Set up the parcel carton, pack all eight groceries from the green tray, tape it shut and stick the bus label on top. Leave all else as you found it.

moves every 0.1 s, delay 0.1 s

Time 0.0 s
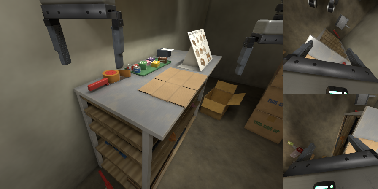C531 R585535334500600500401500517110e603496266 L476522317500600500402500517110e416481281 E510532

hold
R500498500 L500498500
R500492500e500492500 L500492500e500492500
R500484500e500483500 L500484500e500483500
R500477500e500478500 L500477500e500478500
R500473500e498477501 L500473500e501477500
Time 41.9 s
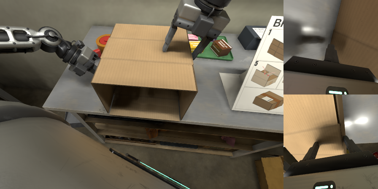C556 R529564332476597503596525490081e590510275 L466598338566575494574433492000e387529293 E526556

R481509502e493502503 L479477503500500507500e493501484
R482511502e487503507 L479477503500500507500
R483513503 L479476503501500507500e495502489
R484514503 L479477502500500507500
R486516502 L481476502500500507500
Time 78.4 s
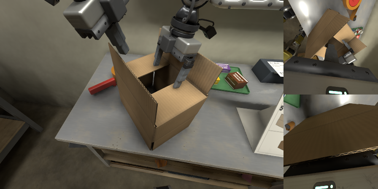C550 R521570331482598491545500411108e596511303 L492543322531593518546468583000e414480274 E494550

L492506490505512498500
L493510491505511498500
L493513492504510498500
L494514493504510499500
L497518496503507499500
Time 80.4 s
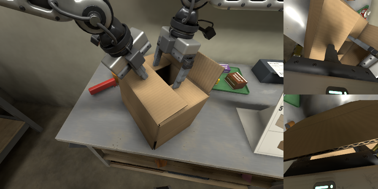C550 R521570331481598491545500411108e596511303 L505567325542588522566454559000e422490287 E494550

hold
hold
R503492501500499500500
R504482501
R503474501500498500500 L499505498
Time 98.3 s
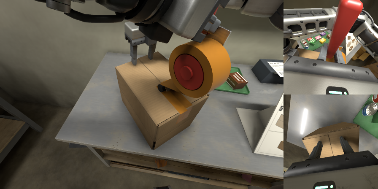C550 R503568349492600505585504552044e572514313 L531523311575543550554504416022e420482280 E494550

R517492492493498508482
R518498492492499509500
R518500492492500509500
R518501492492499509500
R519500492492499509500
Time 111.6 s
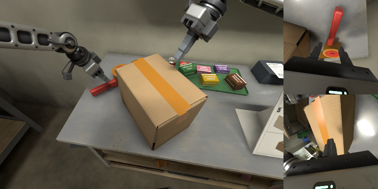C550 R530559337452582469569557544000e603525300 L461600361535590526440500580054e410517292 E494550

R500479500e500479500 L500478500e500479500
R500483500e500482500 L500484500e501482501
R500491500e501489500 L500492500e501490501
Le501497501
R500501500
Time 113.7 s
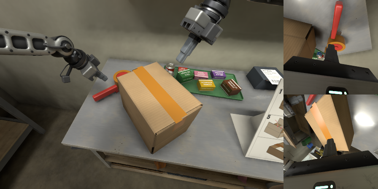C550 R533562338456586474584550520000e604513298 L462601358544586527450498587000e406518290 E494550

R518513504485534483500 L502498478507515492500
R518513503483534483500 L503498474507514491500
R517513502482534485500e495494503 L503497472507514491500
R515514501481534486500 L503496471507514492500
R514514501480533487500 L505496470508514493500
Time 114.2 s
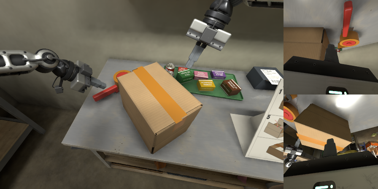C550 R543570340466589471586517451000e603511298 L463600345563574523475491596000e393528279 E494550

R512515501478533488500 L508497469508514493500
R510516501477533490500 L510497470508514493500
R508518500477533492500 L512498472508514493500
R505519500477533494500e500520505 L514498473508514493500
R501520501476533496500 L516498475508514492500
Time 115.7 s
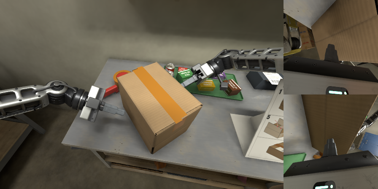C550 R539598342415544471476418448000e604536299 L487598312591541492528454584000e389550269 E494550

hold
R500500500 L502500501
R496500498 L508500504
R493500496500499500500 L514500506500499500500
R493500496 L514500506
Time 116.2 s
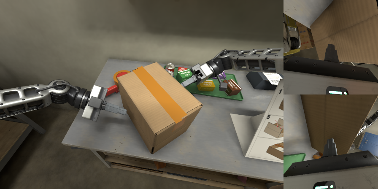C550 R538598341415544471476418448000e604536299 L489598313591541492528454584000e390551270 E494550

R493500496 L510500505
R494500496 L507500504
R494500496 L506500504
R495500497 L505500503
R494498496 L505499504
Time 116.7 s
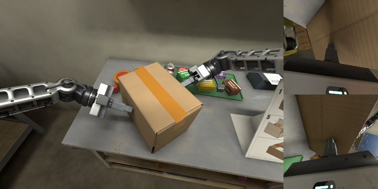C550 R536598340415544471476418448000e605536299 L494598315591541492528454585000e393551274 E494550

R494490494500502501500 L502490505500502500500
R493480492500505501500 L499480506501505500500
R492475489501509500500 L497474507502508499500
R491474487502511501500e523482477 L495473508503509498500e503494506
R490477486504510503500 L494475509506508498500e502490506
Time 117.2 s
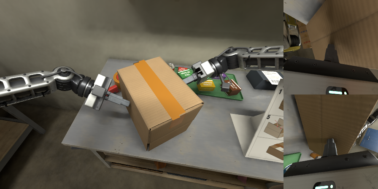C550 R535590337413545481469420449000e611531293 L491590318590542484536454581000e393548276 E494550

R489480487506509504500 L495479508509507499500
R489482488509508506500 L496481506512505499500
R488483488512506507500 L496483505515503498500
R487485488515504508500 L496485504518503497500
R487487489517503509500 L496486503520502496500
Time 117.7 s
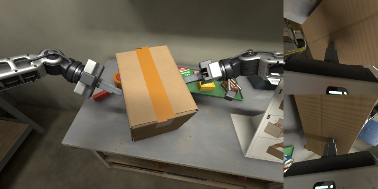C550 R532580332408538504467426441000e622528279 L485580321588544484543438566000e392543276 E494550

R487488490519502509500 L497488502523501494500
R486489490522500509500 L497489501525501493500
R486490491524498509500 L498491500527501492500
R487492492526496509500 L499492500528501490500
R487493492528494508500 L499494499530502489500
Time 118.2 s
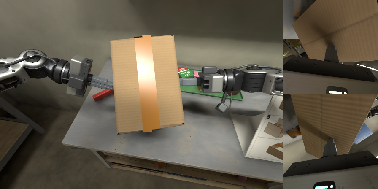C550 R528575328403519517476451416000e626533271 L481575323593538501536411530000e386545267 E494550

R486494493529492507500 L499496499531503489500
R487496494530491506500 L499497498532504488500
R487499495532489505500 L500499497533504487500
R488500495533488504500 L501501497534505487500
R488501496533487502500 L502502496534507487500
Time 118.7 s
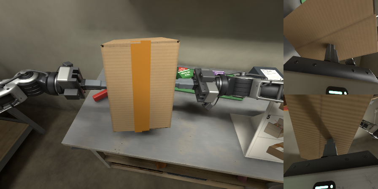C550 R524573325400501506494502400000e624540274 L478573322598513512516405472000e384556256 E494550

R489504496533487500500e488506519 L502504496534508488500
R490505497534486498500 L502506496534509489500
R491507498534486497500 L503506496534510491500
R492508498534486495500 L503507495534511492500e520516514
R493509499534486494500 L503509494534511494500
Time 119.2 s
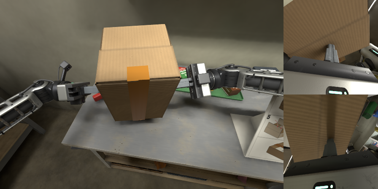C550 R522576325402507483517560422000e619543282 L476577321600492496492440420000e392570256 E494550

R494510500534486493500 L504509494533510496500
R495512500533487493500 L505511494532510499500
R495513501532488493500 L506512494531510501500
R496513502531489493500 L507513494529508503500
R496514502529490493500 L507514494527507505500
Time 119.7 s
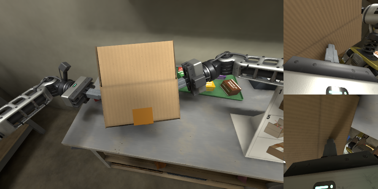C550 R522583326410533473540589476000e615542287 L475583318597499474474495403000e400574263 E494550

R497515502528491494500 L508514493525506506500
R497516503527492495500e499497502 L510515494523504507500
R498517504524492496500e498498503 L511516494521502508500
R498517504522492496500e498499503 L512516493519500508500
R498518505520492497500 L513517493516498508500
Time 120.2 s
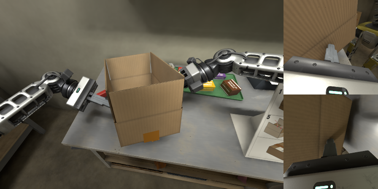C550 R524591328418554482549583526000e615540287 L477592315593524472465531412000e399573264 E494550

R498519505517492498500 L514518493514497507500
R498521505514491498500 L514520494511495506500
R498522506511491498500 L516522494508493505500
R498524506507490499500 L517523494505490504500
R497526505504489499500 L517524494503489502500
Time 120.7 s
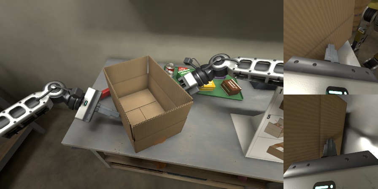C550 R526602333423563487547569555000e614542289 L482603311590541486467544416000e396574258 E494550

R495527504502490499500 L514524495501490500500
R494524502501492499500 L512522497501492499500
R494514499500495500500 L509513498501495499500
L506503500
R496501497 L502499500e499498501
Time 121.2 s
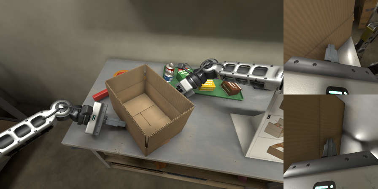C550 R527613337427565480541566563000e607548294 L486613309590543499478545413000e396578251 E494550

R498501499 L499499498
R503498503 L494498496
R507494505 L488496493
R509485506 L482490492
R507476505 L477485493
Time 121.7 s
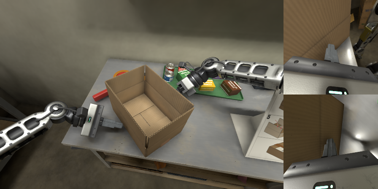C550 R529611338426564479540567562000e606548295 L483612306591542500479545413000e393576249 E494550

R505470504 L475481495
R504469503 L476481495
R503476502 L481485497
R502484501 L487490498
R500492500500499500500 L494495499
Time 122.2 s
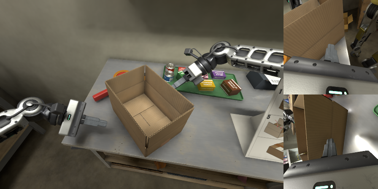C550 R531597340426564479541567563000e610542293 L471603304591542500479545413000e386568243 E494550

hold
hold
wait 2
R504497500499504499500 L493495501496495502500
R509493500499508497500 L485488502492488505500
R515488499498514494500 L474481504487479508500
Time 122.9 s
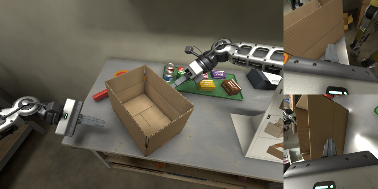C550 R532595340426565480542567561000e611541292 L469602304590543501481543412000e384565241 E494550

R519485498496519493500 L465477507482471510500
R521483498496521493500 L460476509479467509500
R522484497495521492500e518481477 L459477510479466507500
R523485497494522492500 L460480510479465505500
R522485497494522493500 L461482510479463503500
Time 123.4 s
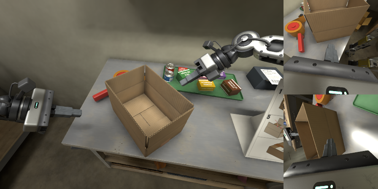C550 R542587339432573500568563538000e620532282 L450590308574562528526512404000e374542231 E494550

R523486496494522493500 L462484510480462502500
R523486496493522493500 L463485509481462502500
R523487496493522493500 L464486507481462501500
R523487495493522494500 L466486506481461500500
R523487494493522494500 L468487504481460499500
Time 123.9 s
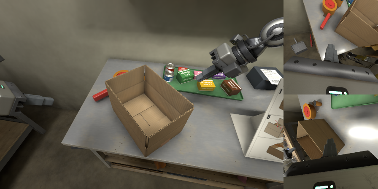C550 R554579337446583516584555499000e627528270 L429581312544578544582484445000e373529224 E494550

R523487494493522493500 L471488502482459499500
R523488494493522493500 L474488501483459497500
R523488493493522494500 L477487499483458495500
R523488493493522494500 L480487496484458494500
R523488493493522494500 L483486495485458492500
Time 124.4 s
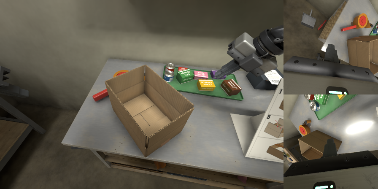C550 R567572333466591524580542458000e629527262 L414574313516591537593474525000e373533229 E494550

R522487493492521495500 L485486494487459490500
R521488493492520496500 L488486493489461489500
R516490494494516497500 L493489494492469491500
R511494496496511498500 L496492496495479494500
R506497499498506499500 L498496498498489497500
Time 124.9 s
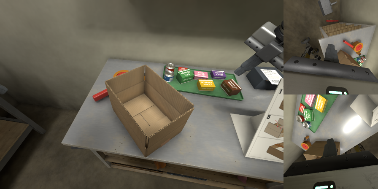C550 R579566330483596522561528426000e630526260 L406566310510596525547474584000e373535234 E494550

hold
hold
hold
B499500503
B496500510
B492500520
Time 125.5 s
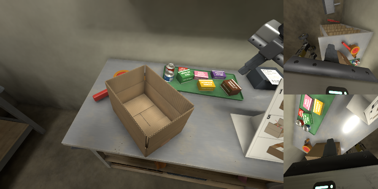C550 R580565329485597521557526422000e630526260 L406565309510597524538474589000e373535233 E494550

R499500499 B487500532
L499500499 B483499542
R499499500 L499500498 B480499551
B477499559
R499500500 B474499566
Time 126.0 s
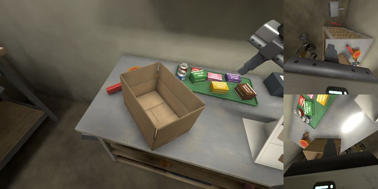C550 R580565329485597521557526422000e630526260 L406565309510597524538474589000e373535233 E494550

B472498571
B471498575
R500500500500499500500 B470498577
B469498578
L499500499 B469497577
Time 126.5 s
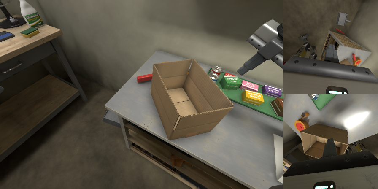C550 R579565329484597521558526423000e630526261 L406565309510597524538474589000e373534233 E494550

B471497575
B472498571
L501500501 B474499565
R500500500 B477499558
R501500500 B481499550
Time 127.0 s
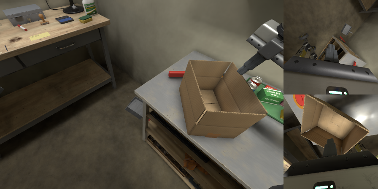C550 R579565329484597521558526423000e630526261 L406565309510597524538474589000e373534232 E494550

L501500502 B484499542
B488500532
R501500500 B492500521
R501500500500501500500 B496500510
L501500501e500498501 B498500497
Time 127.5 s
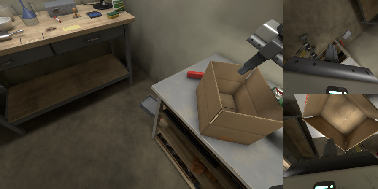C550 R580565329485597521558526423000e630526261 L406565309510596524538474589000e373535233 E494550

L501500501e500498501 B497500482
Le500500500 B494500467
R502500498 L501500500 B491500453
B488501442
L501500500 B487501435
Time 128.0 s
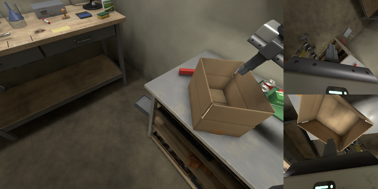C550 R580565329485597521557526422000e630526260 L406565310510597524538474589000e373535233 E494550

B487501431
L501500501 B487501430
B487501434
B489500442
L499500499 B491500453
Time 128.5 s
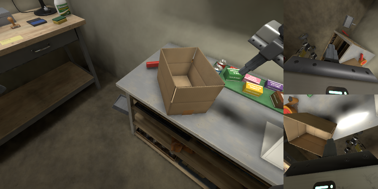C550 R580565329485597521557526422000e630526260 L406565310510597524538474589000e373535234 E494550

L499500500 B493500466
L499500499 B496500481
R499500500 B503500495
R499500501 L499500500 B514500504
B525500509
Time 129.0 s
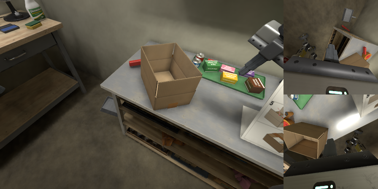C550 R580565329484597521557526422000e630526261 L406565310510597524538474589000e373535234 E494550

B528501509
B519500506
hold
B500500500
L501499498500500500500 B500500500
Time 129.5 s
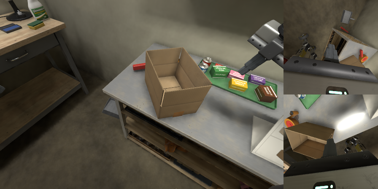C550 R580565329485597520557525422000e630526260 L406566309510597524538474589000e374535233 E494550

B502500501
B504500501
R500500500 B505500502
B506500502
B507500502
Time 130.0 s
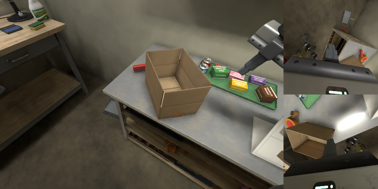C550 R580565329485597521557526422000e630526260 L406565309510597524538474589000e373535234 E494550

B508500502
B509500503
B509500503
B509500503
B510500503
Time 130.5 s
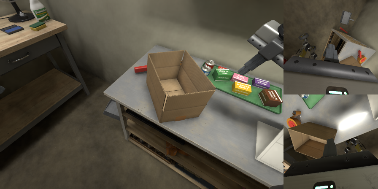C550 R580565329485597521557526422000e630526260 L406565309510597524538474589000e373535233 E494550

B510500503
B511500504
B511500504
B511500503
B510500503
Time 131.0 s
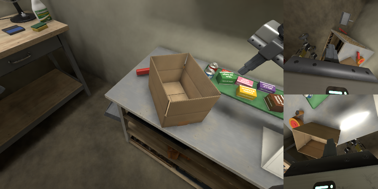C550 R580565329485597521557526422000e630526260 L406565309510597524538474589000e373535233 E494550

B510500504
B510500504
B510501503
B509501503
B509500503
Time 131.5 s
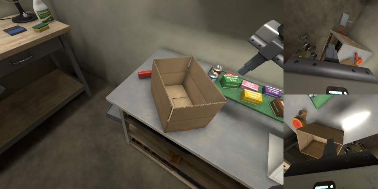C550 R580565329485597521557526422000e630526260 L406565309510597524538474589000e373535233 E494550

B508499502
L500500500 B507500502
B506500502
B506500502
B505500502
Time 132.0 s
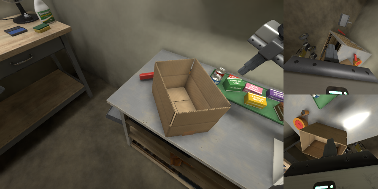C550 R580565329485597521557526422000e630526260 L406565309510597524538474589000e373535233 E494550

B504500501
B503500501
hold
hold
hold
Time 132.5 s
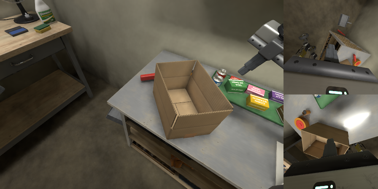C550 R580565329485597521557526422000e630526260 L406565309510597524538474589000e373535233 E494550

B501500500
hold
B502500501
hold
B502500501
hold
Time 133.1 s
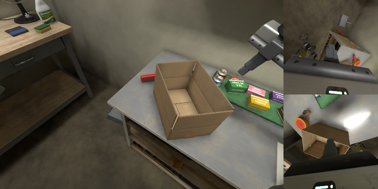C550 R580565329485597521557526422000e630526260 L406565309510597524538474589000e373535233 E494550

B503500500
B503500501
B504500501
B504500501
B504500501
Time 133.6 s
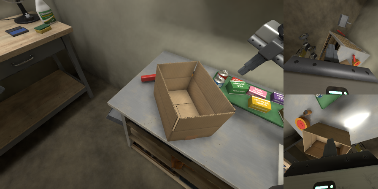C550 R580565329485597521557526422000e630526260 L406565309510597524538474589000e373535233 E494550

B504500502
B504500502
B504500501
B504500501
B505500502
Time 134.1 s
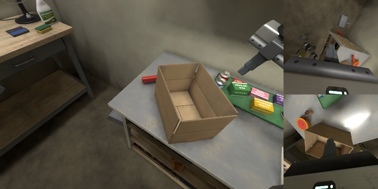C550 R580565329485597521557526422000e630526260 L406565309510597524538474589000e373535233 E494550

B505500502
B505500501
B505500501
B506500502
B506500502
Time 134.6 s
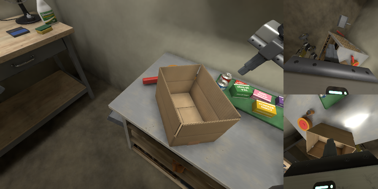C550 R580565329485597521557526422000e630526260 L406565309510597524538474589000e373535233 E494550

B505500502
B505500502
B505500502
B506500502
B506500502
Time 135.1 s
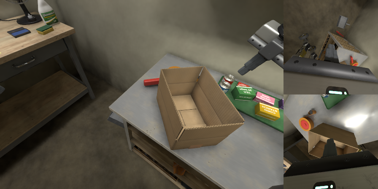C550 R580565329485597521557526422000e630526260 L406565309510597524538474589000e373535233 E494550

B505500501
B505500501
B505500502
B505500502
B504500501
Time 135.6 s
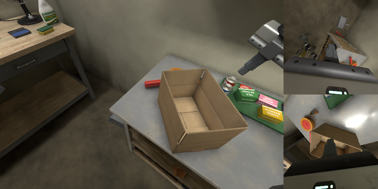C550 R580565329485597521557526422000e630526260 L406565309510597524538474589000e373535233 E494550

B504500501
B504500502
B504500502
B504500501
B503500501
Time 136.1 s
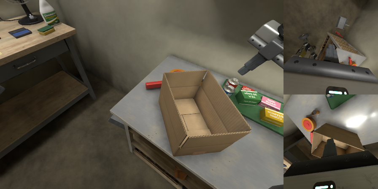C550 R580565329485597521557526422000e630526260 L406565309510597524538474589000e373535233 E494550

B503500501
B503500501
hold
B502500500
hold
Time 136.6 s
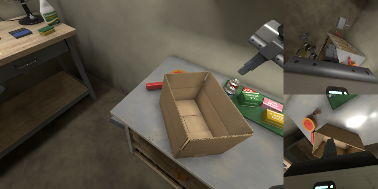C550 R580565329485597521557526422000e630526260 L406565309510597524538474589000e373535233 E494550

B502500501
hold
hold
hold
B505500501
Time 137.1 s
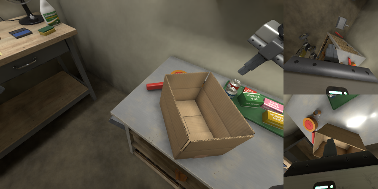C550 R580565329485597521557526422000e630526260 L406565309510597524538474589000e373535233 E494550

B513500504
B516500505
B510500503
hold
hold
